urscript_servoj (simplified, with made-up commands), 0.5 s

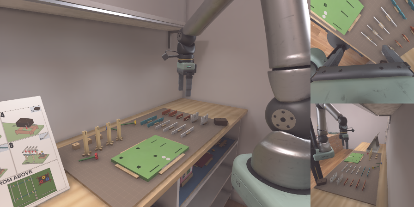R joints 62 10 -6 113 1 58 -68, 203 -393 1036, 0 0 -100, 0 -100 0, 110. Torso joints 502. Base. Camera 422 388 1202, -11 -96 -27, -99 11 0
servoj([1.0747, 0.1707, -0.1099, 1.9667, 0.0211, 1.0055, -1.1943])
rq_move(0)
set_torso([0.502])
set_base([0.000, 0.000, 0.0000])

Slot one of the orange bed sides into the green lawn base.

servoj([1.0754, 0.1713, -0.1099, 1.9664, 0.0224, 1.0052, -1.1957])
set_base([-0.017, -0.016, 0.0422])
